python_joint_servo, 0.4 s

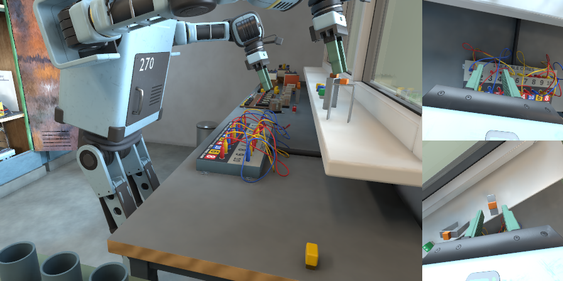R joints 117 17 -96 55 85 -86 57, 664 -181 295, 31 -13 -94, -33 -94 2, 41. L joints 108 37 -93 116 71 -81 75, 478 119 204, 40 -6 -91, -11 -99 1, 41. Torso joints 495. Base. Camera 558 -946 347, -25 92 -32, 96 26 2
right.servo_j([2.039, 0.295, -1.671, 0.962, 1.481, -1.506, 0.995])
right.gripper.move(0.041)
left.servo_j([1.891, 0.639, -1.625, 2.026, 1.239, -1.413, 1.316])
left.gripper.move(0.041)
torso.move(0.495)
base.move(0.000, 0.000, 0.000)

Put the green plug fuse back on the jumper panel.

right.servo_j([2.039, 0.296, -1.671, 0.963, 1.481, -1.506, 0.995])
left.servo_j([1.949, 0.484, -1.600, 1.590, 1.396, -1.467, 1.164])
